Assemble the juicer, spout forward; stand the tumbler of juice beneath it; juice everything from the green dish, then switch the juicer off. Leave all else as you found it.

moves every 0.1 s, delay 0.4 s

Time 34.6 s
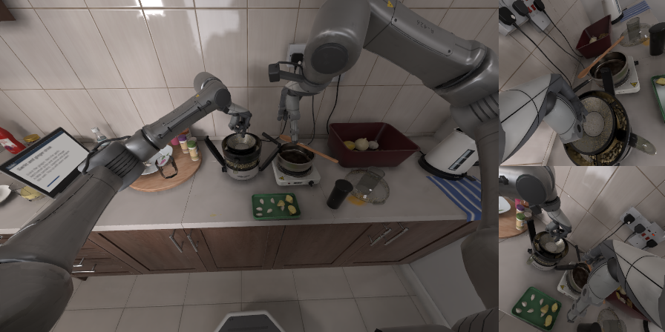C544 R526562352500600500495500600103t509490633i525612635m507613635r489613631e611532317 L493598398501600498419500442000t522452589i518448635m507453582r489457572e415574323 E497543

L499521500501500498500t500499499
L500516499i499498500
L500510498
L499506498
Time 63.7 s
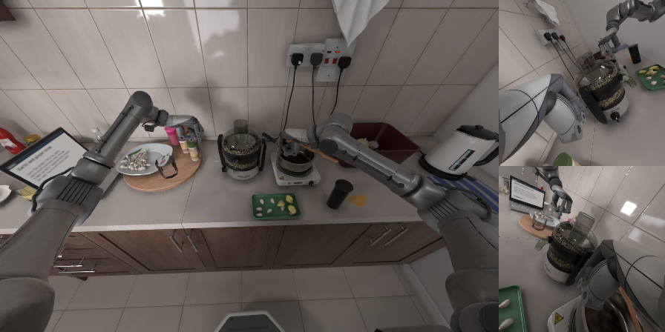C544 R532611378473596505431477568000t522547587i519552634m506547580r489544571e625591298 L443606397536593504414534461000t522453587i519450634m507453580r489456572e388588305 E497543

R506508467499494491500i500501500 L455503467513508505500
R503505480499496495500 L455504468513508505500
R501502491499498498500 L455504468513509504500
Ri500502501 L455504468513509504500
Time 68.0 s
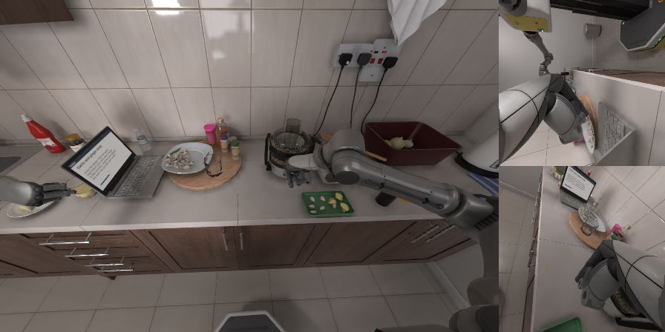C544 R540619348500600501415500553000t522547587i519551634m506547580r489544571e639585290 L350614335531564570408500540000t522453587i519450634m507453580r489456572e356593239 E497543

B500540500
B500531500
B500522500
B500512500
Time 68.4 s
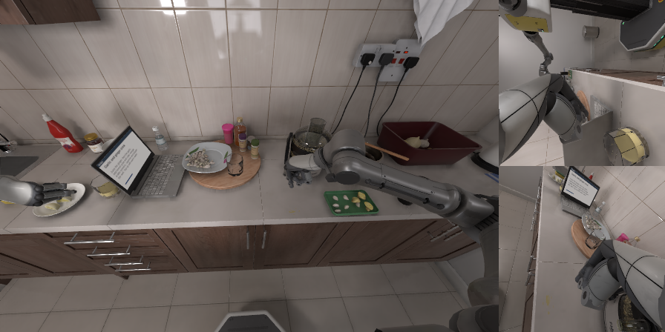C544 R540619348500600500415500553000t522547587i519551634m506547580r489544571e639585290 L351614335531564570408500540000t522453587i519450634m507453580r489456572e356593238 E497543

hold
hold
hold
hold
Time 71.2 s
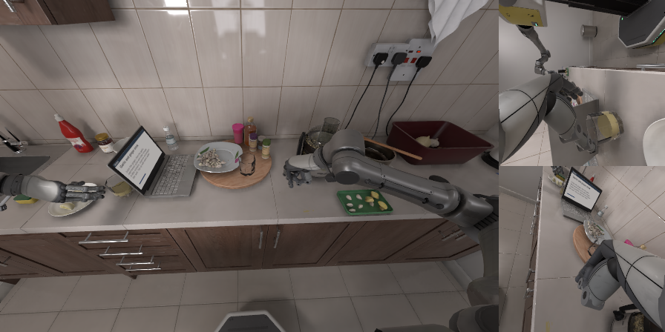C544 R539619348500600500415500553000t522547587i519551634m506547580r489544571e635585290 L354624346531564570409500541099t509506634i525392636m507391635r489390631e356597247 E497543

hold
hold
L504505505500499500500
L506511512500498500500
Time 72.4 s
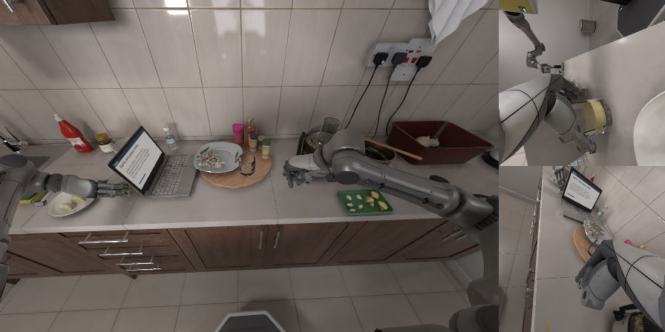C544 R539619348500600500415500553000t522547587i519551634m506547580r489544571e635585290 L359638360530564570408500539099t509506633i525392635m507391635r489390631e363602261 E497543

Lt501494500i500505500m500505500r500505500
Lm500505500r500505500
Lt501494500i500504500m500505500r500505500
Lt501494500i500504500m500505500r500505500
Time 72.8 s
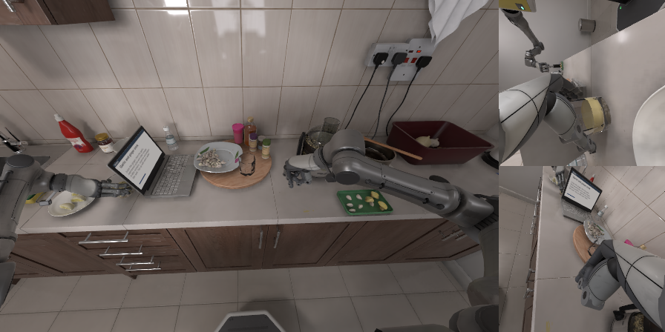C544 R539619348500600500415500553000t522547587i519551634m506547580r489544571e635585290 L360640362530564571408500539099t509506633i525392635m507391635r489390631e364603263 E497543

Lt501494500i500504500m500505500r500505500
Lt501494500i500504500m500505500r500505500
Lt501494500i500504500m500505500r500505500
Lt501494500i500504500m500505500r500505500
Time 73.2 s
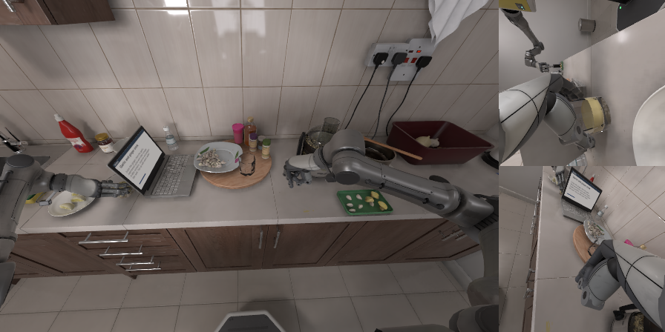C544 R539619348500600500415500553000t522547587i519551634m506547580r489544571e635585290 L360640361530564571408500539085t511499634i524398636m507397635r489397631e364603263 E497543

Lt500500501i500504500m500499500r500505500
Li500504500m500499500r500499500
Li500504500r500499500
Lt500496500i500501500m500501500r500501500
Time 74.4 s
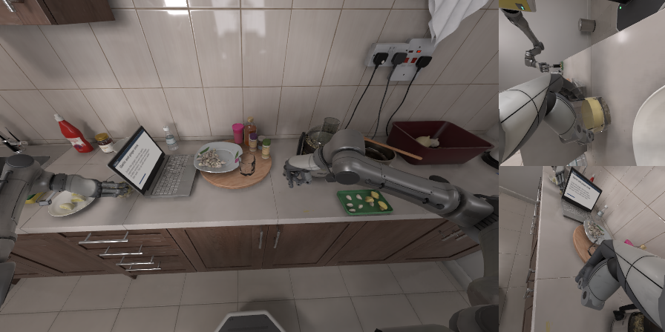C544 R539619348500600500415500553000t522547587i519551634m506547580r489544571e635585290 L360640361530564571408500539070t512491634i525407635m507403635r489404631e364603263 E497543

L501497499t502470496
L501488496t501470496
L502480490t501470496
L503481477t501470496
L504488464t501470496e490503463
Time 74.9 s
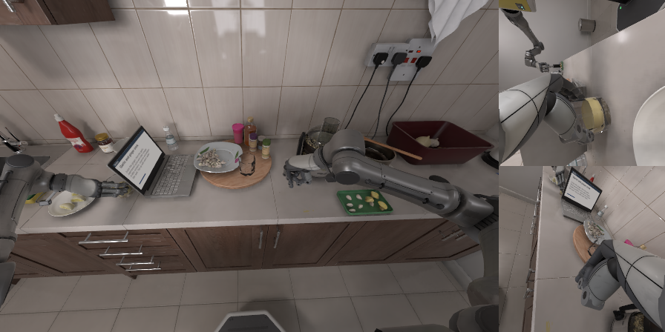C544 R539619348500600500415500553000t522547587i519551634m506547580r489544571e635585290 L360640361530564571408500539069t512491634i525407635m507404635r489404631e364603263 E497543

L504493457t501470496e490503457
L506495456t501470496e493504456
L512496459t501470496e497506458
L520496463t501470496e500507460
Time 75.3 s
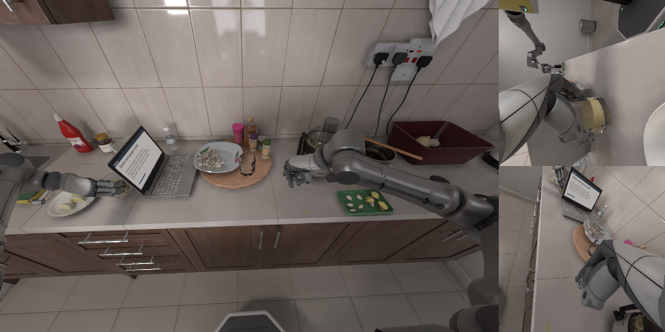C544 R539619348500600500415500553000t522547587i519551634m506547580r489544571e635585289 L360634357529565570408500539069t512491634i525407635m507404635r489404631e362603257 E497543

L531496471t501470496e503508466
L541497480t501470496e506510474
L547498490t501470496e508512485
L549498498t501470496e508512494
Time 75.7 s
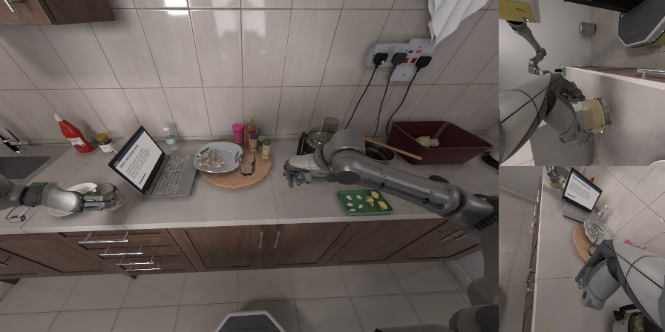C544 R539619348500600500415500553000t522547587i519551634m506547580r489544571e635585290 L363633340529565571408499538069t512491634i525407635m507404635r489404631e359604237 E497543

L550498503t501470496e508511500
L550498504t501470496e508511504
L550498505t501470496e508512507
L550498506t501470496
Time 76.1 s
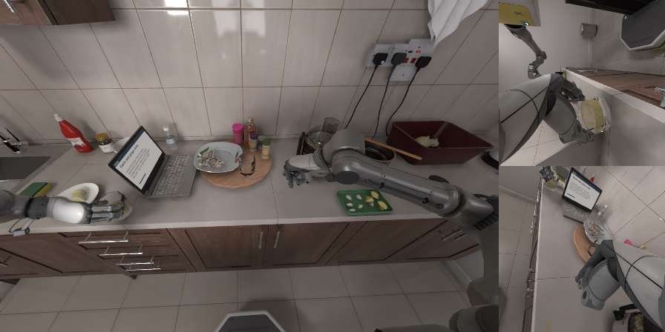C544 R539619348500600500415500553000t522547587i519551634m506547580r489544571e635585290 L378632332529565571408499538069t512491634i525407635m507404635r489404631e360608225 E497543

L549498507t501470496r501505500
L549498507t501470496
L549498508t501470496
L550498509t501470495r500505500
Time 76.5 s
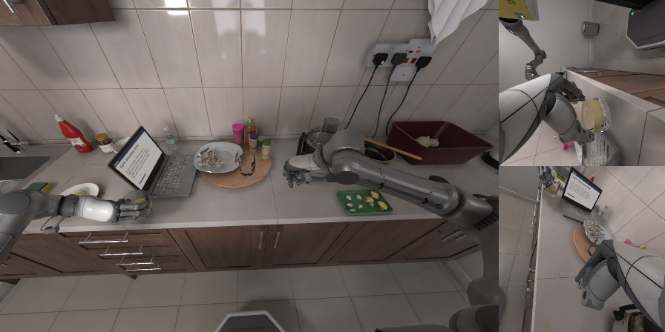C544 R539620348500600500415500553000t522547587i519551634m506547580r489544571e635585290 L399632333529565570408500538069t512491634i525407635m507404635r489404631e364613225 E497543

L549499509t501470495
L549499508t501470496
L549498508t501470496e521518525
L549498509t501470496
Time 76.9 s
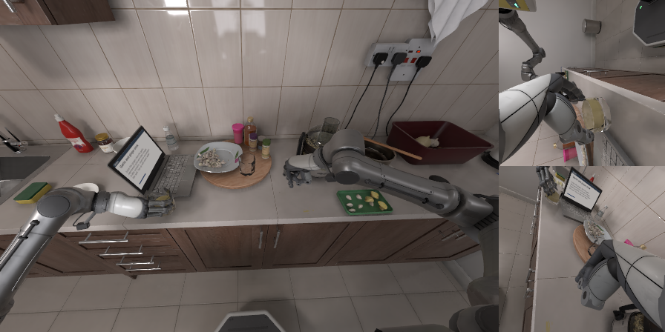C544 R539619348500600500415500553000t522547587i519551634m506547580r489544571e635585290 L420632337529565570408500538069t512491634i525407635m507404635r489404631e367618231 E497543

L547498509t501470496
L544498507t501470496
L535499505t501470496
L524499503t501470496e518510513
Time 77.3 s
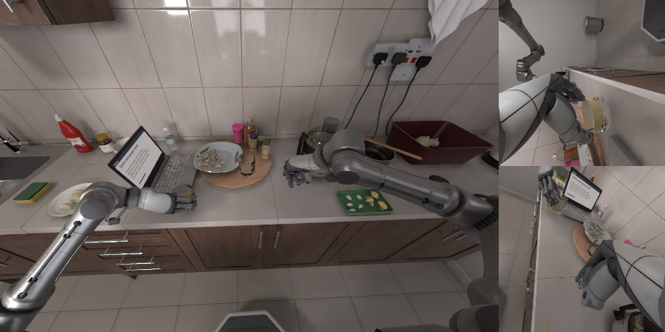C544 R539619348500600500415500553000t522547587i519551634m506547580r489544571e635585290 L440632341529565570408500538069t512491634i525408636m507404635r489404631e374624241 E497543

L512498501t502469496m499509499e511506507
Lt502469496
L500499499t502470496
Lt502470496
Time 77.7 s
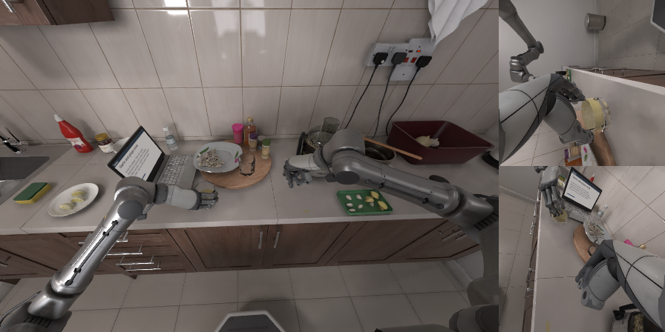C544 R539619348500600500415500553000t522547587i519551634m506547580r489544571e635585290 L458632344529565570408500539069t512491634i525408636m507404635r489404631e383630250 E497543

Lt502470496
Lt502470496
Lt502470496
L499499500t502470496
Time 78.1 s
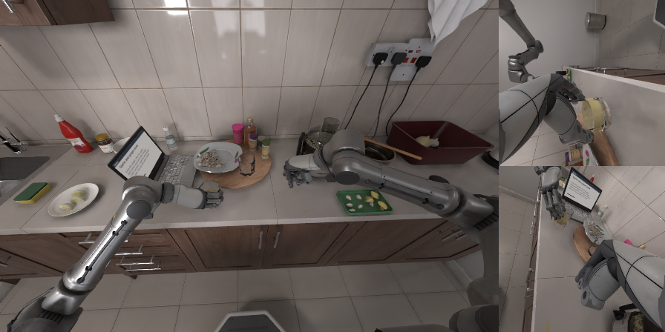C544 R539619348500600500415500553000t522547587i519551634m506547580r489544571e635585290 L461632345529565570408500539069t512491634i525408636m507404635r489404631e386632252 E497543

Lt502470496
Lt502470496
Lt502470496
Lt502470496
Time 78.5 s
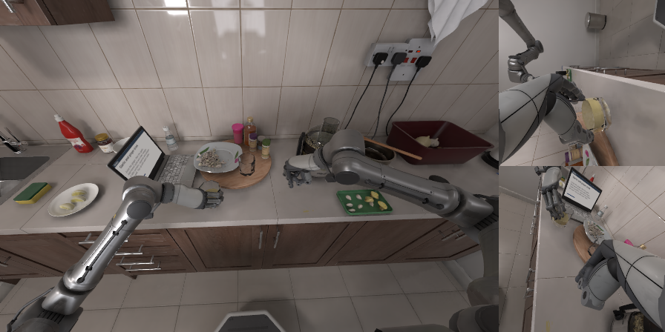C544 R539619348500600500415500553000t522547587i519551634m506547580r489544571e635585290 L461632345530565570408500539069t512491634i525408636m507404635r489404631e386632252 E497543

Lt502470496 B500498500
Lt502470496 B500491500
Lt502470496 B500481500
Lt502470496 B500470501
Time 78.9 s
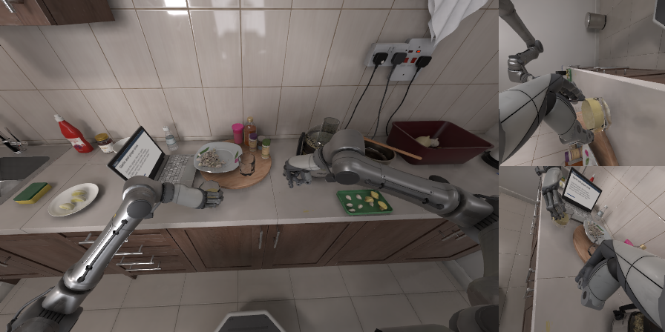C544 R539619348500600500415500553000t522547587i519551634m506547580r489544571e635585290 L461633346530565570408500539069t512491634i525408636m507404635r489404631e386632252 E497543

Lt502470496 B500460501
Lt502470496 B500451500
Lt502470496m500509499 B500445500
Lt502470496 B500439501
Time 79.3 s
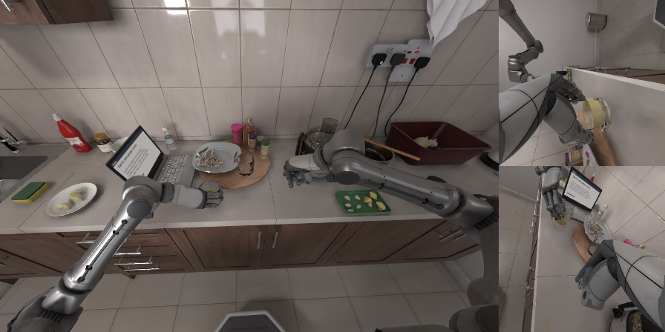C544 R540619348500600500415500553000t522547587i519551634m506547580r489544571e637585290 L462633346530564570408500539069t512491634i525408636m507404635r489404631e387632252 E497543

Lt502470496 B500435501
Lt502470496 B500431501
Lt502470496 B500430501
Lt502470496 B500430501
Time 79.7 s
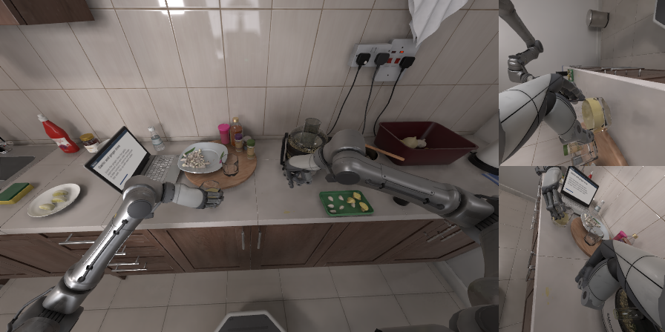C544 R540619348500600500415500553000t522547587i519551634m506547580r489544571e635585290 L461632346530564570408500539069t512491634i525408636m507404635r489404631e386632252 E497543

Lt502470496 B500433500
Lt502470496 B500436500
Lt502470496 B500442501
Lt502470496 B500448501
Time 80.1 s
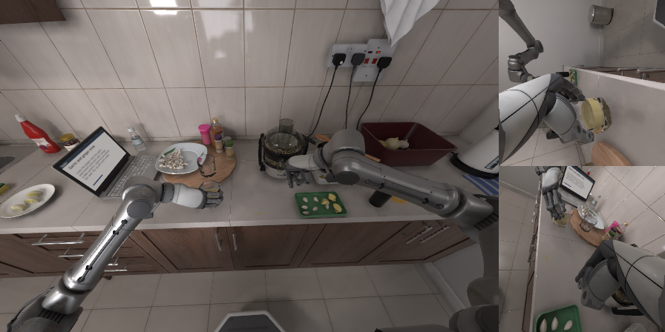C544 R539619348500600500415500553000t522547587i519551634m506547580r489544571e635585290 L461633346530564570408500539069t512491634i525408636m507404635r489404631e386632252 E497543

Lt502470496 B500456500
Lt502470496 B500464500
Lt502470496 B500474500
Lt502470496 B500485500
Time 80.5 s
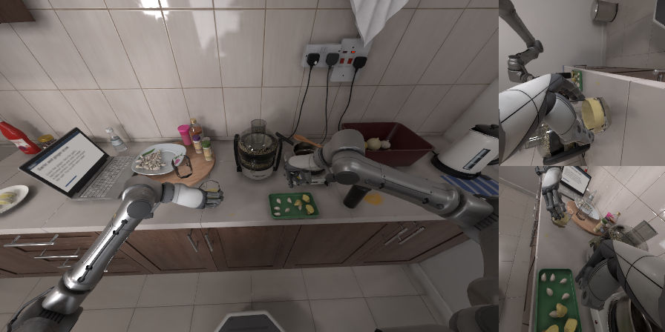C544 R539620348500600500415499553000t522547587i519551634m506547580r489544571e634585290 L461632346529565570408500539069t512491634i525408636m507404635r489404631e385632252 E497543

Lt502470496
Lt502470496
Lt502470496
Lt502470496
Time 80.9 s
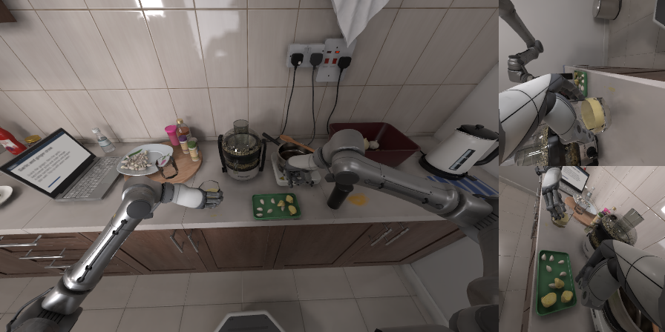C544 R539620348499600500415499553000t522547587i519551634m506547580r489544571e633585290 L460632345529565570408500539069t512491634i525408636m507404635r489404631e384631252 E497543

Lt502470496
Lt502470496
Lt502470496
Lt502470496
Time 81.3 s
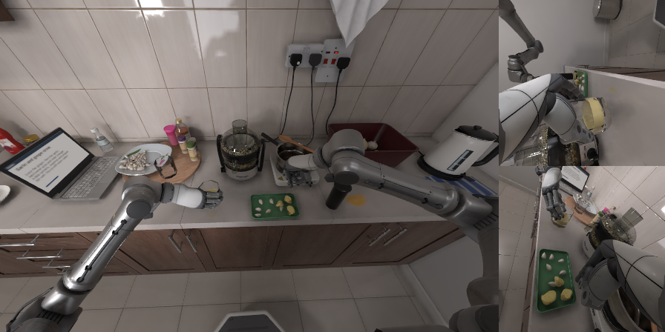C544 R539619348500600500415500553000t522547587i519551634m506547580r489544571e635585290 L461633346530564570408500539069t512491634i525408636m507404635r489404631e386631252 E497543

Lt502470496
Lt502470496
Lt502470496
L506501503500498500500t502470496
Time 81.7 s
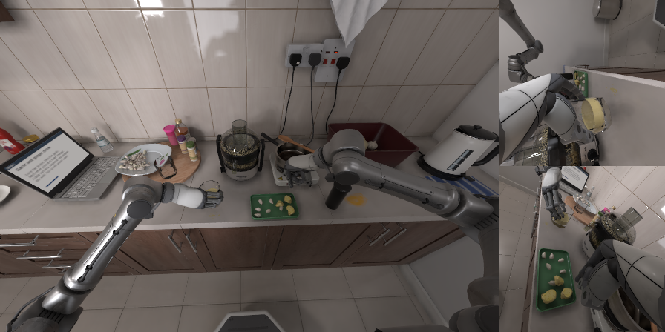C544 R539620348500600500415500553000t522547587i519551634m506547580r489544571e634585290 L461633346529565570408500539069t512491634i525408636m507404635r489404631e385632252 E497543

L514506510500494500500t502470496i498517499
L520509515501492500500t502469496
L523509518501491500500t502470496
L523507518500492500500t502470495
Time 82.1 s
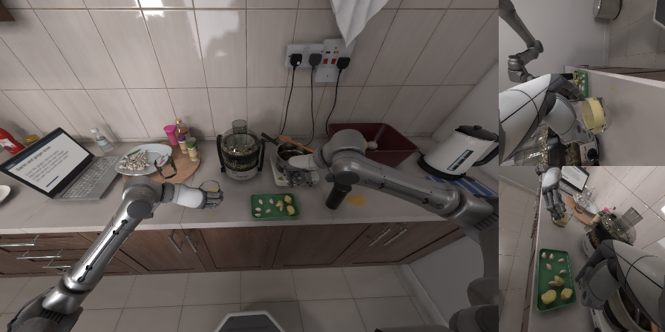C544 R539619348500600500415500553000t522547587i519551634m506547580r489544571e635585290 L461633346530565570408500539069t512491634i525408636m507404635r489404631e386632252 E497543

L521503516t502470495e526508516
L519500516t502470496
L518500516t502470496
L518499517t502470496
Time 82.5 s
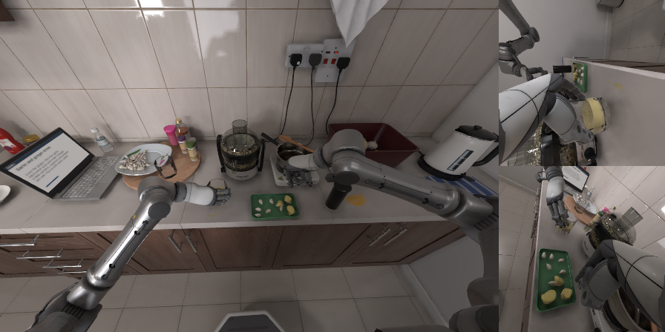C544 R539619348500600500415500553000t522547587i519551634m506547580r489544571e635585290 L468636352522565573404500529069t512491634i525407636m507404635r489404631e395636256 E497543

L518499515t502470496
L514500512t502470496
L508503506t502470496
L503504501t502470496
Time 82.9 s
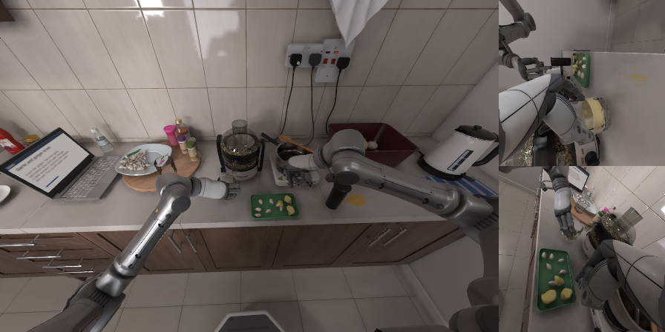C544 R539620348500600500415500553000t522547587i519551634m506547580r489544571e635585290 L476638360519565574403500526069t512491634i525407636m507404635r489404631e404638263 E497543

L500501499t502470496
Lt502470496
Lt502470496
Lt502472497i499516499m500508499r500504500
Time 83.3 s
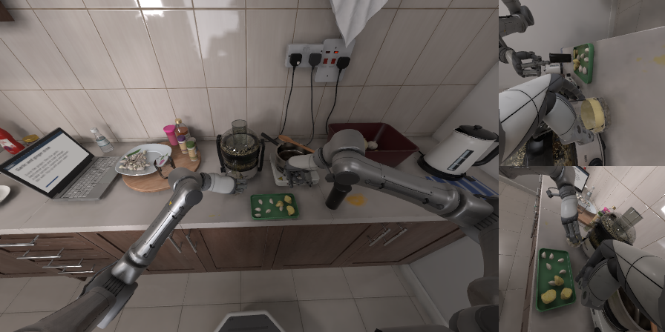C544 R539620348500600500415500553000t522547587i519551634m506547580r489544571e634585289 L482639365519565574403500526069t512491634i525407636m507404635r489404631e408638268 E497543

Lt501487500i499507500m500504500r500502500
Lt500501500i500499500m500499500r500499500
hold
Li500499500m500499500r500499500
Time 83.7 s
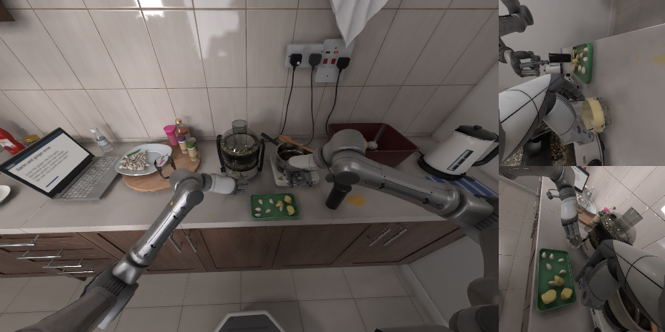C544 R539620348500600500415500553000t522547587i519551634m506547580r489544571e635585290 L483640366519565574403500526069t512491634i525407636m507404635r489404631e409638268 E497543

Lt500499500i500499500m500499500r500499500
Lt500501500i500498500m500498500r500497500
Lt499505500i500495500m500494500r500494500
Lt499509499i500491500m500492500r500492500
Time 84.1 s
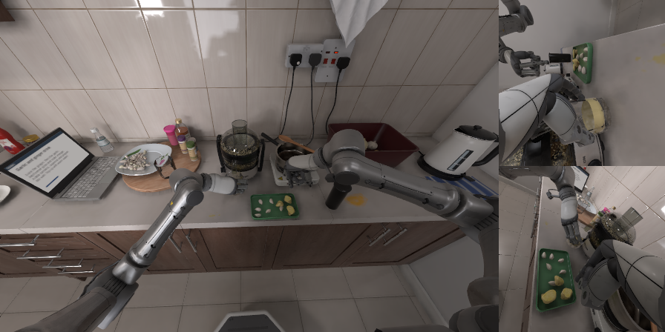C544 R539620348500600500415500553000t522547587i519551634m506547580r489544571e635585290 L483640366519565574403500526073t511494634i525406636m507403635r489404631e409638268 E497543

Lt498510500i500489500m500490500r500490500
Lt499509500i500491500m500490500r500490500
Li500494500r500494500
Lt500501500i500498500m500498500r500498500
